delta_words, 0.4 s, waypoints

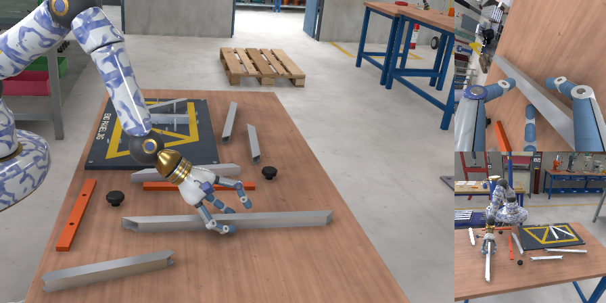R 52 573 905, 79 62 -1, -62 79 0, 56, tips 0 -36 146, 31 18 146, -31 18 147. Base. Camera 604, 2 42 91, 100 -6 0

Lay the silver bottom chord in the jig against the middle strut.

R right 0 close 23t500502500i485491501m516491501 B500500500
